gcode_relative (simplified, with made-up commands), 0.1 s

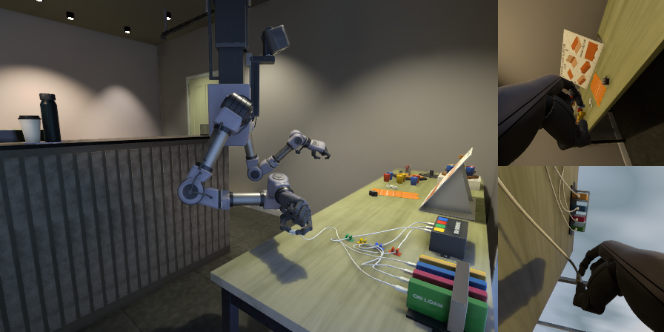R 227 -493 925, -33 -80 -50, 88 -45 13, 4, tips 15 32 108, 22 57 110, 5 45 63, -12 44 56, -28 40 51. L 514 350 1030, 47 50 -73, -84 51 -18, 15, tips 15 -26 108, 23 -67 109, 5 -44 74, -11 -40 66, -27 -38 60. Base. Camera 131 -1193 1239, -5 99 -16, 100 5 0

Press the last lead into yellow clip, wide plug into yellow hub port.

T1 G91 G1 X18.7 Y3.3 Z2.3 A1.4 B0.7 C5.3 S0.0
T1 M100 (thumb) 0.5 2.0 -1.5
T1 M100 (index) 0.0 -1.5 -1.5
